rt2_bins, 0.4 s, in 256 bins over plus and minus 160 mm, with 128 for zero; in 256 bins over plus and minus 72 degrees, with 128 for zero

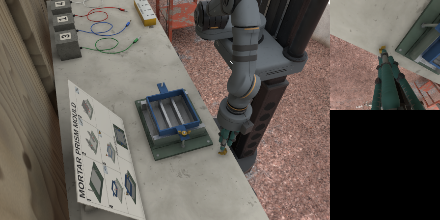R 281 346 48, 0 0 -100, 96 -28 0, 22. Base. Camera 670 805 894, -21 -61 -77, -95 31 1

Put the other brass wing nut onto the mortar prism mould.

0 125 121 111 128 129 133 211 128 128 128
